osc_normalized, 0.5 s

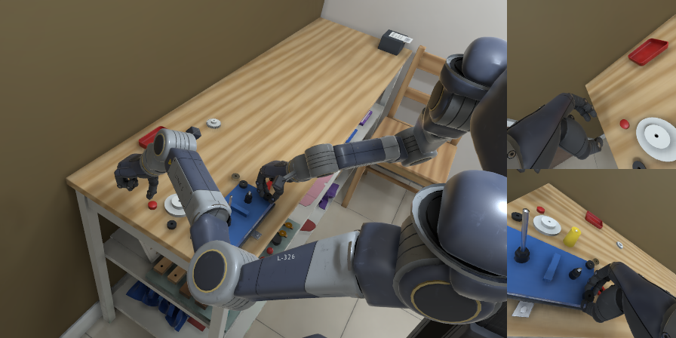R 402 -191 53, 0 -1 -100, 92 -39 0, 16, tips 18 31 124, 24 62 125, 5 61 125, -10 40 61, -21 40 55. L 663 22 106, 0 0 -100, -100 9 0, 39, tips 15 -20 124, 24 -73 125, 6 -74 125, -10 -40 66, -22 -39 59. Base. Camera 212 556 820, 24 -71 -66, -89 -43 15

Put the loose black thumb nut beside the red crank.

[-0.002, -0.003, 0.070, 0.000, 0.000, 0.411, 1.00, -0.017, 0.042, -0.024, -0.006, -0.018, -0.009, -0.002, -0.011, -0.005, -0.002, 0.006, -0.024, -0.003, 0.006, -0.017, 0.003, -0.002, -0.002, 0.000, 0.000, 0.000, 0.20, 0.000, 0.000, 0.000, 0.000, 0.000, 0.000, 0.000, 0.000, 0.000, 0.000, 0.000, 0.000, 0.000, 0.000, 0.000, 0.000, 0.000, 0.000]
